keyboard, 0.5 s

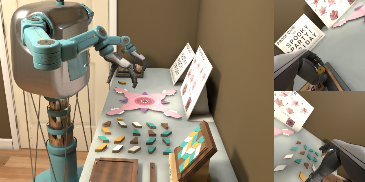R -53 476 1251, 0 100 0, 96 0 -28, 96, tips 15 -12 123, 21 106 124, 4 106 125. L 32 682 2045, -1 100 -1, -99 -1 11, 28, tips 16 -25 124, 25 -68 126, 5 -68 125. Base. Camera 733, 1 38 93, 100 -3 0

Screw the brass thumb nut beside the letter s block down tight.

L> w1 i1 q58 x1 thumb 0 -5 0 index -1 4 -1 middle 0 3 0
